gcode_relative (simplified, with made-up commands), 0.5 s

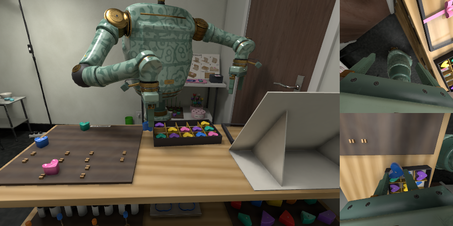R 414 -223 90, 1 1 -100, -97 23 0, 39. L 353 286 149, 0 -1 -100, 35 -94 0, 110. Base. Camera 985 -452 366, -82 45 -37, 47 88 2

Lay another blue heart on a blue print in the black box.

T1 G91 G1 X-17.1 Y50.2 Z-8.3 A0.0 B0.0 C14.3 S37.5
